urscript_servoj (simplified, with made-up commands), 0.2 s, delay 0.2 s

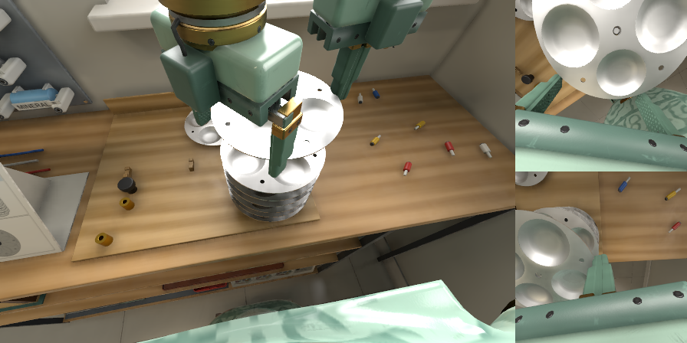R joints 125 43 -83 117 -111 128 22, 415 -169 255, 1 -1 -100, 17 -98 1, 0. L joints 145 11 -99 110 156 -92 69, 351 -16 253, 3 -2 -100, -77 -64 -2, 110. Torso joints 238. Base. Camera 180 -12 438, 54 -9 -84, -17 -99 0
right: servoj([2.1788, 0.7536, -1.4539, 2.0360, -1.9413, 2.2273, 0.3753])
right: rq_move(255)
left: servoj([2.5367, 0.1928, -1.7196, 1.9264, 2.7160, -1.5989, 1.2059])
left: rq_move(0)
set_torso([0.238])
set_base([0.000, 0.000, 0.0000])

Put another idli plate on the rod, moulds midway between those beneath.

right: servoj([2.1623, 0.7513, -1.4427, 2.0424, -1.9339, 2.2122, 0.3919])
left: servoj([2.5237, 0.1905, -1.7125, 1.9294, 2.6891, -1.5792, 1.1959])
left: rq_move(3)
